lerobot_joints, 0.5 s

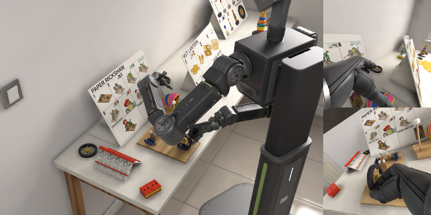R joints 0 0 -77 96 -6 -32 87, 160 291 841, -39 82 -43, 92 36 -15, 2, tips 14 28 104, 13 48 105, 6 38 52, -8 36 47, -18 35 42. L joints -6 56 -2 114 96 -43 13, 450 226 971, -3 -77 -63, -99 13 -11, 81, tips 13 10 103, 18 -89 104, 3 -90 105, -11 -90 102, -24 -88 86. Torso joints 762. Base. Camera -810 1108 1984, 66 -45 -60, -56 -83 0
{"right_j1.pos": -0.3, "right_j2.pos": -0.4, "right_j3.pos": -77.4, "right_j4.pos": 96.4, "right_j5.pos": -5.8, "right_j6.pos": -32.2, "right_j7.pos": 87.0, "right_grip.pos": 3, "right_thumb_x.pos": 13.6, "right_thumb_y.pos": 28.5, "right_thumb_z.pos": 104.2, "right_index_x.pos": 13.3, "right_index_y.pos": 48.4, "right_index_z.pos": 105.3, "right_middle_x.pos": 5.7, "right_middle_y.pos": 38.0, "right_middle_z.pos": 52.4, "right_ring_x.pos": -8.1, "right_ring_y.pos": 35.8, "right_ring_z.pos": 46.6, "right_little_x.pos": -18.2, "right_little_y.pos": 35.2, "right_little_z.pos": 42.5, "left_j1.pos": -5.7, "left_j2.pos": 56.1, "left_j3.pos": -2.2, "left_j4.pos": 114.5, "left_j5.pos": 95.8, "left_j6.pos": -43.2, "left_j7.pos": 13.3, "left_grip.pos": 100, "left_thumb_x.pos": 12.6, "left_thumb_y.pos": 10.3, "left_thumb_z.pos": 103.3, "left_index_x.pos": 17.7, "left_index_y.pos": -89.1, "left_index_z.pos": 104.2, "left_middle_x.pos": 3.3, "left_middle_y.pos": -89.6, "left_middle_z.pos": 105.2, "left_ring_x.pos": -10.6, "left_ring_y.pos": -90.1, "left_ring_z.pos": 102.1, "left_little_x.pos": -23.6, "left_little_y.pos": -87.9, "left_little_z.pos": 85.7, "t1.pos": 761.6, "forward.pos": 0.0, "left.pos": 0.0, "turn_left.pos": 0.0}

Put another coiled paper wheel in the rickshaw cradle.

{"right_j1.pos": 0.8, "right_j2.pos": 2.7, "right_j3.pos": -77.1, "right_j4.pos": 101.2, "right_j5.pos": -3.5, "right_j6.pos": -34.3, "right_j7.pos": 86.6, "right_grip.pos": 12, "right_thumb_x.pos": 13.9, "right_thumb_y.pos": 23.9, "right_thumb_z.pos": 104.2, "right_index_x.pos": 12.4, "right_index_y.pos": 54.9, "right_index_z.pos": 105.3, "right_middle_x.pos": 5.7, "right_middle_y.pos": 36.9, "right_middle_z.pos": 58.6, "right_ring_x.pos": -8.1, "right_ring_y.pos": 34.6, "right_ring_z.pos": 51.7, "right_little_x.pos": -18.3, "right_little_y.pos": 34.0, "right_little_z.pos": 45.6, "left_j1.pos": -5.7, "left_j2.pos": 56.1, "left_j3.pos": -2.2, "left_j4.pos": 114.5, "left_j5.pos": 95.8, "left_j6.pos": -43.2, "left_j7.pos": 13.3, "left_grip.pos": 100, "left_thumb_x.pos": 12.6, "left_thumb_y.pos": 10.3, "left_thumb_z.pos": 103.3, "left_index_x.pos": 17.8, "left_index_y.pos": -89.0, "left_index_z.pos": 104.3, "left_middle_x.pos": 3.3, "left_middle_y.pos": -89.5, "left_middle_z.pos": 105.3, "left_ring_x.pos": -10.6, "left_ring_y.pos": -90.1, "left_ring_z.pos": 102.1, "left_little_x.pos": -23.6, "left_little_y.pos": -87.9, "left_little_z.pos": 85.7, "t1.pos": 761.6, "forward.pos": 0.1, "left.pos": 0.3, "turn_left.pos": 0.0}
